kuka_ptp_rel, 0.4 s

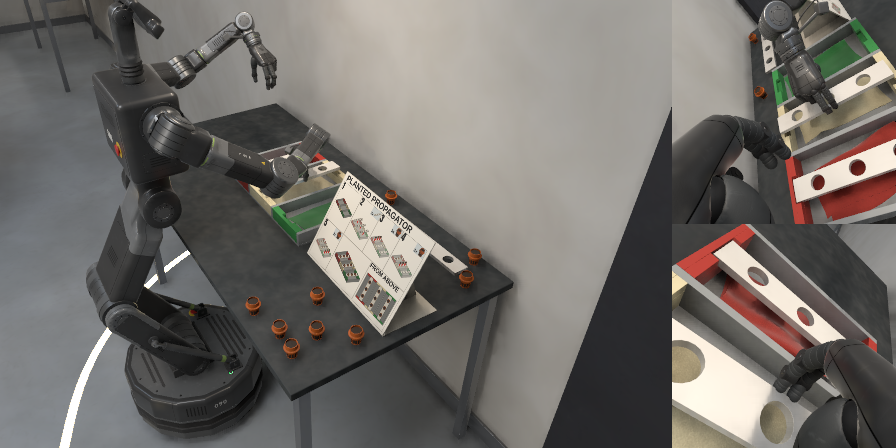R joints 54 14 -59 63 79 -68 -58, 511 2 83, 2 0 -100, -2 100 0, 49, tips 15 15 125, 24 78 125, 7 78 125, -10 43 56, -22 42 51. L joints 67 41 -31 70 89 -103 -55, 523 297 332, -1 0 -100, -20 98 0, 72, tips 15 -3 124, 24 -90 126, 6 -90 125, -10 -40 66, -21 -39 60. Torso joints 389. Base. Camera -346 -1575 1157, 44 68 -59, 84 -54 1

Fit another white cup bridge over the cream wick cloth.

R: PTP_REL {A1 -0.28, A2 -0.36, A3 -0.04, A4 -0.72, A5 -0.11, A6 0.38, A7 -0.54}
R: GRIP(33.6)
L: GRIP(71.7)
